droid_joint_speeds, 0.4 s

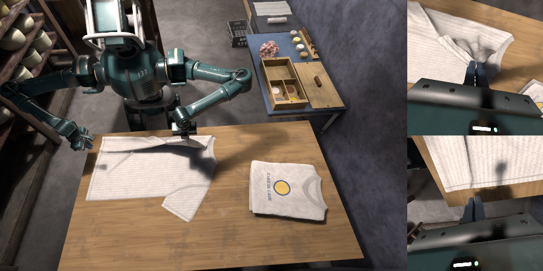R joints 98 77 -113 134 -94 81 -33, 289 -293 113, -11 0 -99, 99 -1 -11, 3. L joints 108 61 -108 128 -77 86 -116, 321 226 187, -15 0 -99, 2 100 -1, 4. Torso joints 406. Base. Camera 857 296 1060, -52 2 -85, 7 100 -3

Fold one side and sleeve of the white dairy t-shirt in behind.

[0.00, 0.00, 0.00, 0.00, 0.00, 0.00, 0.00, 0.94, 0.00, 0.00, 0.00, 0.01, 0.00, 0.00, 0.00, 0.95, 0.000, -0.111, 0.000, 0.000]
